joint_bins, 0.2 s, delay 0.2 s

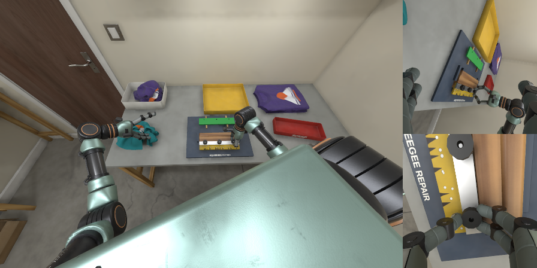R joints -7 30 107 30 -97 37, 385 -369 857, 0 0 -100, 88 -47 0, 16, tips 0 -17 144, 12 17 146, -12 15 145. L joints 23 0 82 58 -88 109, 577 38 1009, 17 -85 -50, 10 -49 86, 126, tips 0 75 145, 12 -74 147, -12 -74 147. Torso joints 806. Base. Camera 116 -31 1554, 48 -22 -85, -42 -91 0

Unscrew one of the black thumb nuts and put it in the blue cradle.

128 128 128 126 127 40 2 128 128 128 128 128 128 128 128 128 128 128 128 128 128 128 255 128 128 128 128 128 128 128 128 128 128 128 128 128
